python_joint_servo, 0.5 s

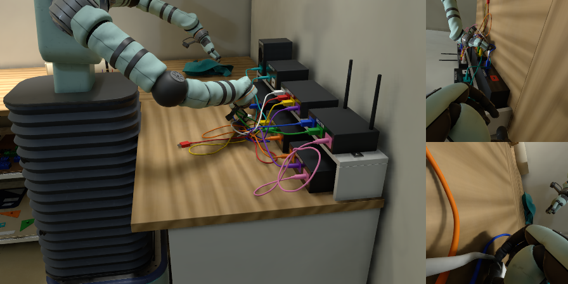R joints 49 33 -55 72 112 -50 -85, 533 -52 6, 43 24 -87, -32 94 10, 0, tips 14 32 89, 16 44 91, 5 36 57. L joints 39 84 -55 100 131 -27 -97, 509 347 118, 61 5 -79, -9 100 0, 8, tips 14 -25 90, 15 -54 92, 6 -37 62. Torso joints 266. Base. Camera 258 -1318 531, 12 90 -43, 99 -14 -2
right.servo_j([0.856, 0.580, -0.953, 1.253, 1.946, -0.880, -1.485])
right.gripper.move(0.000)
right.move_thumb(0.014, 0.032, 0.089)
right.move_index(0.016, 0.044, 0.091)
right.move_middle(0.005, 0.036, 0.057)
left.servo_j([0.683, 1.470, -0.963, 1.749, 2.284, -0.467, -1.688])
left.gripper.move(0.008)
left.move_thumb(0.014, -0.025, 0.090)
left.move_index(0.015, -0.054, 0.092)
left.move_middle(0.006, -0.037, 0.062)
torso.move(0.266)
base.move(0.000, 0.000, 0.000)

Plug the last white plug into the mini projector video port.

right.servo_j([0.894, 0.629, -0.985, 1.322, 1.951, -0.867, -1.416])
right.move_thumb(0.015, 0.037, 0.087)
right.move_index(0.017, 0.038, 0.088)
right.move_middle(0.005, 0.037, 0.053)
left.gripper.move(0.007)
